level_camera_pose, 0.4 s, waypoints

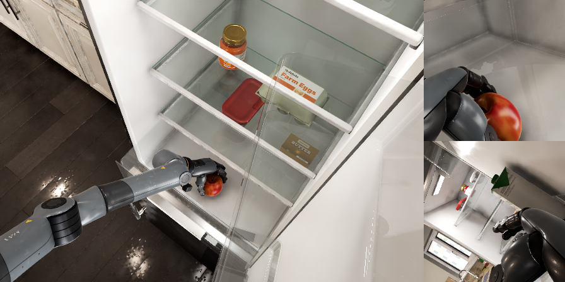R -138 536 -190, -58 -15 80, 81 -2 59, 96, tips 17 -13 122, 29 106 124, 6 107 125, -18 107 121. L 44 1130 429, 27 92 -27, -79 5 -61, 65, tips 16 -1 124, 27 -84 125, 6 -82 124, -15 -78 121. Camera 1894, 3 88 47, 100 -4 0
R465634202442485580581498559096t500500500i500500500m500500500r500500500 L511782357527592473421505439065t500500500i500500500m500500500r500500500

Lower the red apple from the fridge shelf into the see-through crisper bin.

L511782357527592473421506439074t500505500i500494500m500494500r499493500
